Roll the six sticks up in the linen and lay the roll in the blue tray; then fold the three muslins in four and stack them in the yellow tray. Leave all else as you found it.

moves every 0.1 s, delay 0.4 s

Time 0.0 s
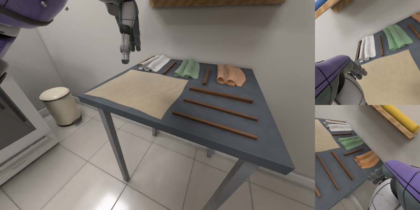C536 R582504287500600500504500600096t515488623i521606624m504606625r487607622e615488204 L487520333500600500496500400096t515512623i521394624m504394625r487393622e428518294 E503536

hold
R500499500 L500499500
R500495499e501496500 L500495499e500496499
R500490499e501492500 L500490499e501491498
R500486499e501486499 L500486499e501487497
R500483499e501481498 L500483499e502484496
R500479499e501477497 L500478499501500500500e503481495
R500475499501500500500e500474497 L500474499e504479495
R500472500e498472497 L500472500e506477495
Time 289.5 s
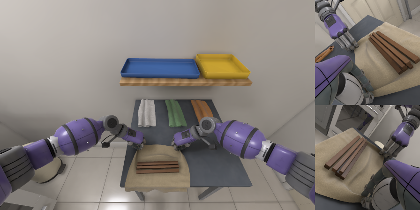C545 R529652326500600503400500500000t516544622i521556625m504554624r488551622e592578271 L473652327500600503400500500000t516456622i521443625m504445624r487447622e408577275 E500545

R501500512502500499500i499492497m500498500r500499500 L499500511
R500500512502500499500 L500500511502500500500t501492497
R500500512503500500500 L500500512502500500500
R500500513i500492497m500498499 L500500512503499500500
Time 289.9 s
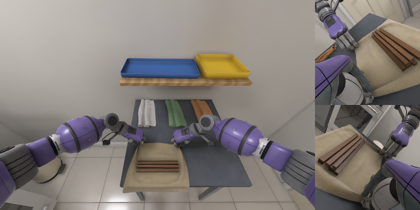C545 R529652330500600506400500500000t516544622i521556625m504554624r488551622e591578273 L472652332500600506400500500000t516456622i520443625m504445624r487448622e409577276 E500545

R501500512502500500500 L500500511
R500500512503500500500e495497507 L500500511502500500500
R500500512 L500500511502500500500
R500500512502500500500 L499500511503500501500
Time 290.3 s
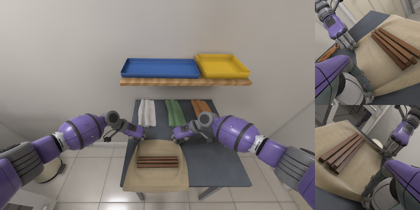C545 R529652335500600509400500500000t516544622i521556625m504553624r488550622e588578275 L472652337500600509400500500000t516456622i521443625m504446624r487449622e412577278 E500545

R500500512502500500500 L500500511
R500499513503500500500 L500500512503500500500
R501500512 L500500511
R501500512502500500500 L499500511502500500500
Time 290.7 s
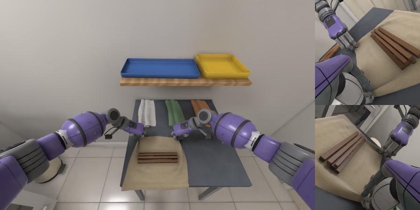C545 R529652341500599512400500500000t516544622i521556625m504553624r488550622e586578278 L472652341500599512400500499000t516456622i521443625m504446624r487449622e414577279 E500545

R500500511502500500500 L500499510502500500500
R500500508502500500500 L500500508502500500500
R500500505 L500500505
R500500503
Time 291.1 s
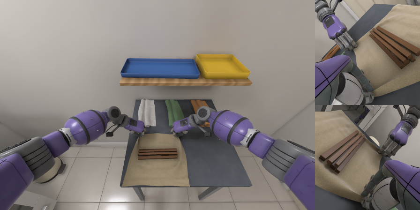C545 R529652346500599515400500500000t516544622i521556625m504553624r488550622e583578280 L472652346500599515400500499000t516456622i521443625m504446624r487449622e417577281 E500545

R500500501
hold
hold
R500496498502500500500 L499497498502500500500
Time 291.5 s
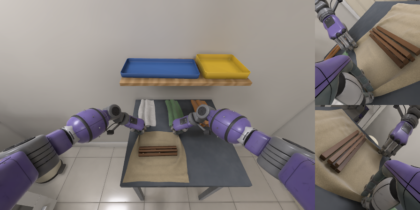C545 R529652349500598517400500500000t516544622i521556625m504553624r488550622e580578282 L472652349500599517400500499000t516456622i521443625m504446624r487449622e419577283 E500545

R499492496504500500500 L499493496504500500500
R499487494507500500500 L498488493506500500500e479494492
R498484493508500500500 L498484491508500500500
R498483490509500500500 L497482489509500500500
R498484489509500500500 L498484487509500500500
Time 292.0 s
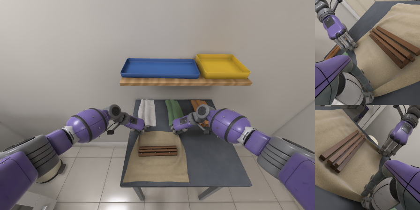C545 R529651349500598518400500500000t516544622i521556625m504553624r488550622e581578281 L472652349500598518400500499000t516456622i521443625m504446624r487449622e418577282 E500545

R500486486509500500500 L499486486509500500500
R500488484509500500500 L500488484508501500500
R500490482508500500500 L500490482508501500500
R500490481508500501500 L500490481509500500500
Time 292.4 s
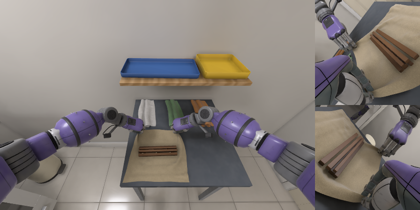C545 R528645347500596529400500500000t516544622i521556625m504553624r488550622e589576276 L471645346499596529400500499000t516456622i521443625m504446624r487449622e408574277 E500545

R500491481509500501500 L500491480509500500500
R500494480509500500500 L500493481509500499500
R500497480509500500500 L500497480509500500500
R500501479509500500500 L500500479509500500500
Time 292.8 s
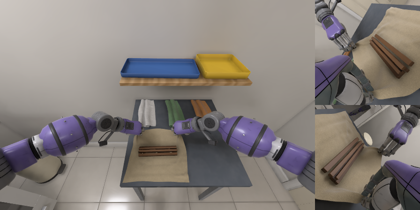C545 R528640341500592540400501500000t516544622i521556625m504553624r488550622e597575269 L471640341499592539400499500000t516456622i521443625m504446624r487449622e400572271 E500545

R500503479510500500500 L501502479510500500500
R500504479510500500500 L500504479510500500500
R500505481509500500500 L500506481509500500500
R500507483507500500500 L500507483507500500500
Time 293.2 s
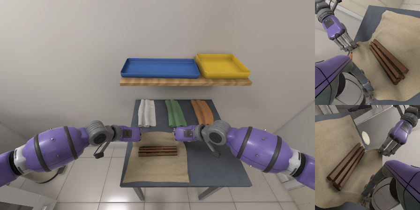C545 R528636333500585553400500500000t516544622i521556625m504553624r488550622e604574261 L471637332499585552400500499000t516456622i521443625m504446624r487449622e394572262 E500545

R500509486506500500500 L500509485506500500500
R500510486506500500500 L500510486506500500500
R500510487505500500500 L500510487505500500500
R500510487505500500500 L500510487505500500500
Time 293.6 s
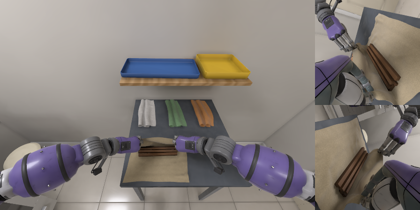C545 R528637325500578563400500500000t516544622i521556625m504553624r488550622e606577250 L471637325499578562400500499000t516456622i521443625m504446624r487449622e392576252 E500545

R500510490504500500500 L500510490504500500500
R500511492503500500500 L500511492503500501500
R500511494502500500500 L500511494503500501500
R500510495502500500500 L500511494502500500500
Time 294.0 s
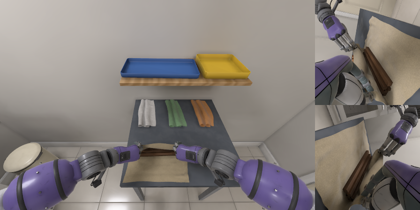C545 R528641319500572570400500500000t516544622i521556625m504553624r488550622e606581242 L471641318500572570400500500000t516456622i521443625m504446624r487449622e392580243 E500545

R500508496 L500509496
R500506497501500500500 L500506497501500500500
R500504499
hold
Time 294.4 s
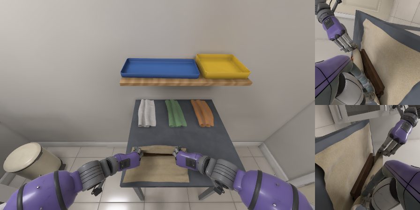C545 R528645315500568573400500500000t516544622i521556625m504553624r488550622e604584237 L471645315499568573400499500000t516456622i521443625m504446624r487449622e394584237 E500545

L500500501
hold
hold
hold
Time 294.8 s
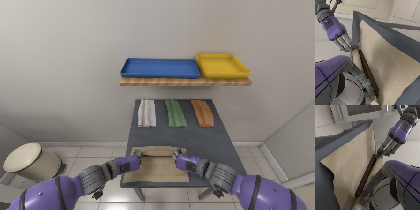C545 R528648314500567574400500500000t516544622i521556625m504553624r488550622e603585235 L471648313500567574400500500000t516456622i521443625m504446624r487449622e395585235 E500545

hold
R500501500 L500501500
R500502500 L500503500
R500504499 L500504499
R500505499 L500505499t501493497
R500505499t500505499i499494498m500499500r500501500 L500505499t500494498m500501500
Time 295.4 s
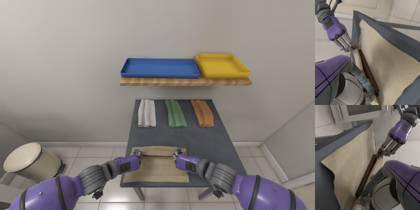C545 R528648314500567574400500500000t516544622i521556625m504553624r488550622e603585235 L471648313500567574400500500000t516456622i521443625m504446624r487449622e395585235 E500545

R500504499t499497501i499499500m500503501r500505500 L501504499t500495498i500507498
R499502499t499492502i500502500m500505501r500507500 Lt500498499i500505498m501500500r500498500
Rt499491502r500507500 Lt500504501i500502500m500498501r500495500
R499500500r500504500 Lt499507502i500499500m500497501r500493500
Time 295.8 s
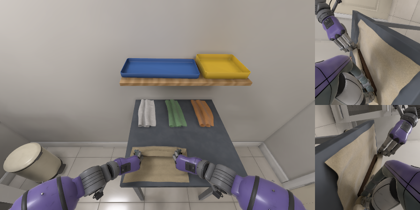C545 R528650314500567574400500500000t516544622i521556625m504553624r488550622e602586235 L471650313499567574400500500000t516456622i521443625m504446624r487449622e396586235 E500545

Rt500496500i500502500m500502500r500503500 Lt499509502i500496500m500495501r500493500
R499500500t500497500i500503500m500503500r500503500 L501500500t500508501i500495500r500495500
Ri500502500m500502500r500502500 Lt500504500i500497500r500498500
R499500500t500496500i500504500m500504500r500504500 L502500500t500504500i500496500m500496500r500496500
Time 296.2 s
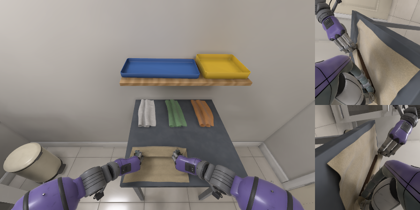C545 R528651314500567574400500500006t515537624i521558625m504558625r488558622e602586234 L471651313499567574400500500000t515459623i521444625m504444625r487445622e396586235 E500545

R499500500
Rm500502500
Rt501498500i500502500m500502500r500502500 Lt500502500i500498500m500498500r500498500
R499499499 L500499499t500502500
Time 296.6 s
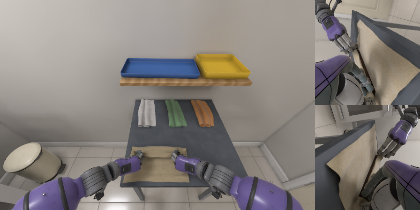C545 R527651314500567574400500500012t515533624i521560625m504561625r488561622e602586234 L472651313499567574400500500012t515467624i521440625m504440625r487439622e396586235 E500545

R499498497499500500500 L500498497499500500500
R500496494498500500500t500499500i500501500 L500496494497500500500m500499500r500499500
R501495493497500500500m500501500r500501500 L501495492497500500500t500501500i500499500
R500495492497500500500 L501495492497500500500
R500495493496500500500 L500495493496500500500
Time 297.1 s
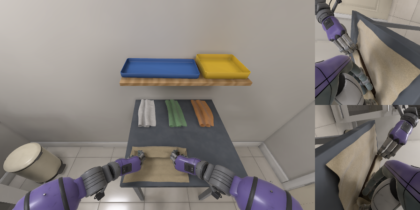C545 R527650314500567574400500500020t515530624i521564625m504564625r487565622e602586234 L472650313500567574400500500019t515470624i521436625m504436625r487435622e396586235 E500545

R500493495495500500500 L500493495495500500500
R499491497493500500500 L501492497493500500500
R499490499491500500500 L501490500491500500500
R499489502489500500500 L501489502489500499500
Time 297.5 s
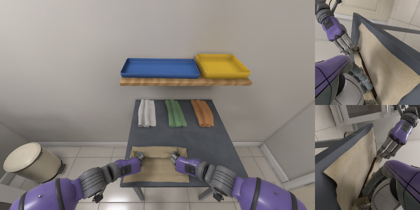C545 R527649311500569572400500500021t515529624i521565625m504565625r487565622e603585234 L472649310499569572400500500021t515471624i521435625m504435625r487435622e395585234 E500545

R499490502490500500500 L500490502490500499500
R499493501492500500500 L500492502493500500500
R500496500 L501496501496500500500
hold
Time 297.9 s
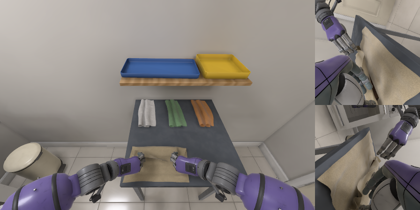C545 R527646309500575566400500500021t515529624i521565625m504565625r487566622e606582237 L472646308499575566400499500022t515471624i521435625m504435625r487434622e392581238 E500545

hold
hold
hold
R500501497496500500500 L498501496497500500500
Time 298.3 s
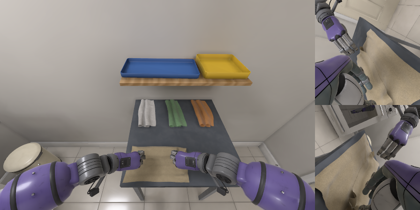C545 R527643309500583556400500500021t515529624i521565625m504565625r487566622e607578243 L473643308500583556400500499022t515471624i521435625m504435625r487434622e391578244 E500545

R501503493492500500500t500499500i500501500 L496502492492500500500t500501500m500499500r500499500
R502504489488499500500 L495503489488500500500
R502505485485499500500m500501500r500501500 L494505487485500500500i500499500
R502506483483500500500 L493507485483500500500
R502507483482500500500t500499500 L493507484482500500500m500499500
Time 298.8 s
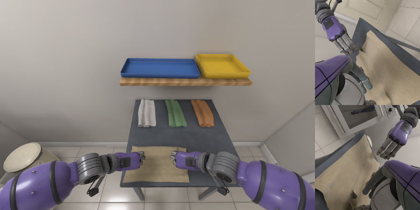C545 R527643308500585553400500500022t515529624i521565625m504565625r487566622e608578243 L472643307500585553400500499022t515471624i521435625m504435625r487434622e390577245 E500545

R503507484483500500500 L494507484482500500500
R503507483483500500500i500501500 L493506485482500500500t500501500r500499500
R503507483483500499500 L493507485483500500500
R502506485484500500500 L494506486484500500500
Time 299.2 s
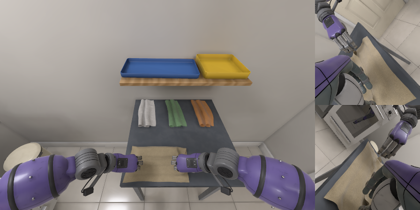C545 R527646301500594534400500500023t515528624i521566625m504566625r487567622e609575247 L469646301500594534400500499023t515472624i521434625m504434625r487434622e388573249 E500545

R501506489488500500500 L496507489488500500500
R500506494492500500500 L497506494493500500500
R500506497 L499506496
R500506499 L500506499499500500500
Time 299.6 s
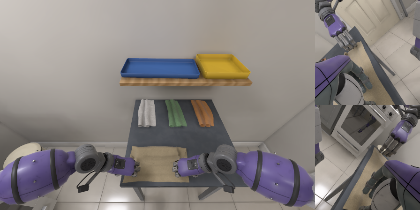C545 R529648294500599513400500500024t515527624i521567625m504566625r487567622e608574250 L467648294500599513400500499024t515473624i521434625m504433625r487433622e388571252 E500545

R500506499 L500506500
R500505500 L500505500
R500504500 L500504500
R500504500 L500503500
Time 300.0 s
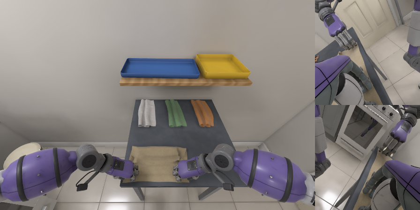C545 R529651290500600500400500500024t515527624i521567625m504566625r487567622e607575252 L466651290500600500400500500025t514473624i521434625m504433625r487433622e389572253 E500545

hold
Li500499500
hold
hold
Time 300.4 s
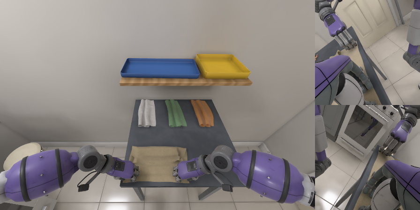C545 R529653290500600500400500500024t515527624i521567625m504566625r487567622e606576252 L466653291500600500400500499025t514473624i521434625m504433625r487433622e389573253 E500545

Rr500499500 Li500499501r500501500
Rt500503500i500499500m500499500r500495500 L500501500t501498500r500505500
R499501500t501508498i500496499m500498499 L501501500t501492498i500503499m500502499
R498502500t501514497i499493499m500496499r500496500 L502501500t501487497i500506498m500504499r500504500
Rt501513496i499493498m500496499r500498500 L502501500t501487497i500506498m500505499r500502500
R499501500r500498500
R499500500t500504499i500496499m500497500r500498500 L502500500i499503500m500503500r500502500
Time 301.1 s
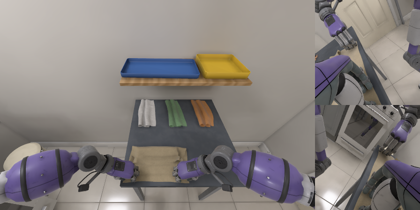C545 R529653290500600500400500500023t515528624i521566625m504566625r487564622e606576252 L466653291500600500400500499023t515472624i521434625m504433625r487436622e390573253 E500545

R498500500 Lt500497499i499503500r500503500
R498500500i500498500r500498500 L502500500i500503500m500502500
R498500501t500502500i500497500m500498500r500498500 L502500500t500497500i500503500m500502500r500503500
R498500500t500503500r500498500 L503500500t500497500
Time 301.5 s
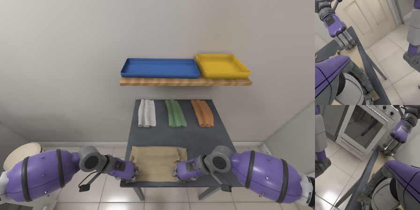C545 R528654290500600500400500500003t516542620i520559623m504561624r487561622e606577252 L466654290500600500400500499004t516458621i521440623m504438624r487438622e390573253 E500545

R498500500i500497499m500498499r500498500 Li500503499m500502499r500502500
R498500500t500504499i500496499m500498500r500497500 L502500500t500496499i500504499m500503500r500502500
Rt500505499m500498500 Lr500502500
R499500500i500495499 L502500500t500495499i500505499m500502500r500502500
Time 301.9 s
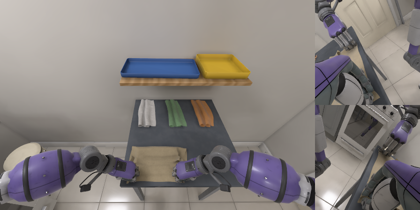C545 R527654290500600500400500500000t516543621i520557624m504559624r487558622e605577252 L467654290500600500400500499000t516457621i521443624m504441624r487442622e390574253 E500545

Rt500505498m500498499r500498500 Lt500495498m500502499r500502500
R499501500t500506498i500494498m500498500 Lt500494498i500506498
Lm500502500r500502500
hold
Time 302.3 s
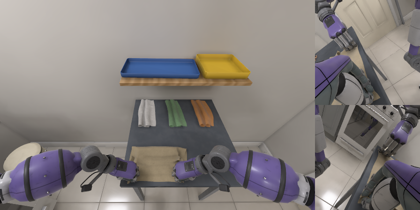C545 R527654290500600500400500500000t516544622i521557624m504556624r487555622e605578252 L468654290500600500400500499000t516456622i521443624m504444624r487444622e391574254 E500545

Ri499494498m500499500r500499500
Lt501494498
Ri500493498 Li499507498
R500500497 L500500497
R500499493t501507497m500499499 L500499494m500501500r500501500
R501497488r500499500 L500497489t501493498
R501496486 L500496486
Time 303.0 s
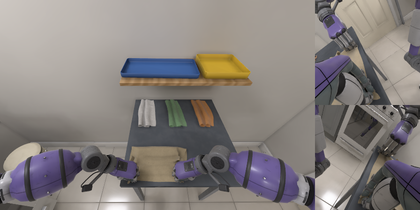C545 R526654290500600500400500500000t515544622i520557624m504554624r487553622e605578252 L468653290500600500400500499000t515455622i521443625m504446624r487447622e391574254 E500545

R501495485 L501496484m500502499
R501495486t501507498 L501495485t501493497i500508497r500501500
R502493491499500500500 L501493490499500500500
R502491496498500500500 L501491496498500500500
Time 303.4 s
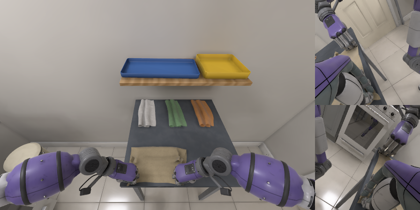C545 R526653288500600500400500500000t516544622i521556625m504554624r487552622e606577251 L468653288500600500400500499000t515455622i521443625m504446624r487448622e390573252 E500545

R502487504497500500500i499493498m500499500 L502488503497500500500
R503486508496500500500 L502486508497500500500t500506503i500499501m500499502r500503500
R503485511496500500500t501507497m501498500 L502485511497500500500t500503503i500502501m500502502r500500499
R502485512497500500500i499492497r500499500 L502485512496500500500m500503501
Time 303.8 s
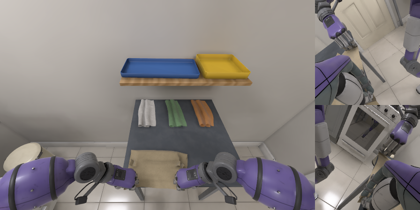C545 R527650282500600500400500500000t516544622i522557625m504554624r487552622e608575248 L469650282500600499400500499000t515454622i521445624m504447624r487449622e388572250 E500545

R502485513497500500500t501508497 L502485513496500500500i500505500r500499500
R501486514496501500500 L501485515496499500500t501495498i500503499m500502499
R500487515495501500500 L500486516496499500500t501489496i499506497m500503498
R500487517495502500500 L500487516495499500500t502485495i499508497m500504498
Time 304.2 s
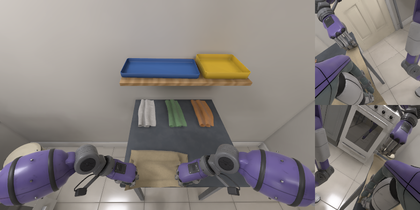C545 R528645285500600495400500500000t515544622i521556625m504554624r487552622e609573250 L469645285499600496400499499000t515458624i521445625m504447626r487451622e388570252 E500545

R500487517496502500500 L500487516495499500500t502486495i499508497m500504498
R500487517496502499500e496496514 L500487517495498500500
R500488516495501499500 L501488517496498500500t502489496i499508497
R500490516495501500500 L500490516496498500500e505497513
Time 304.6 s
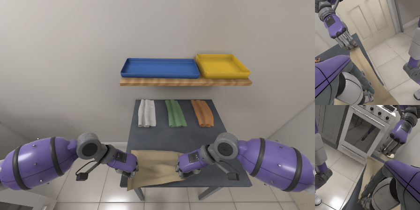C545 R528638291500599489400500501000t515544622i521556625m505554624r487551622e609572254 L470638291500599489400499498000t515456624i521447625m504450625r487449622e389570256 E500545

R500492516496502500500 L500492516496498501500
R500493516496503499500 L500493516496498501500
R500493516496503499500 L500494516496498501500
R500494515496502500500 L500494516496497500500
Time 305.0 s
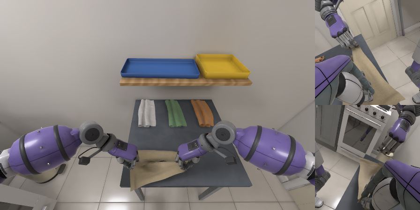C545 R529633298500598482400501503000t515544622i521556625m505554624r487551622e607571260 L470633298500598483400499496000t514455624i521447626m503450625r487449622e391569261 E500545

R500494516496502499500 L500494515496497500500
R500494515496502499500 L499494515496498501500
R500495512497502499500 L500495512497498501500
R500496508498502500500 L500496509498499500500
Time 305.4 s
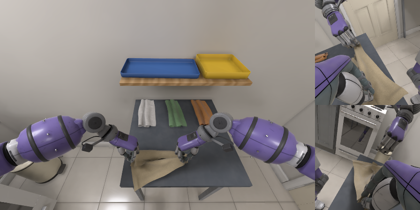C545 R528630304500597476400502507000t515544622i521556625m505554624r487551622e604571265 L470630304500597477400498493000t514455624i521447626m503450625r487449622e394569266 E500545

R500498504
R500499502500500500500 L500499501499500500500
L500500500
hold
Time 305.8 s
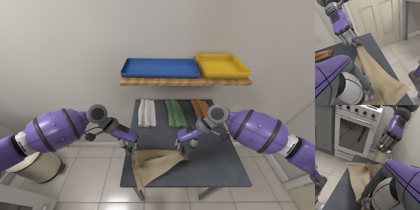C545 R529628309500596471400503509000t515544622i521556625m505554624r487551622e601571269 L470628309500596472401497490000t514455624i521447626m503450625r487449622e397569270 E500545

hold
hold
hold
hold
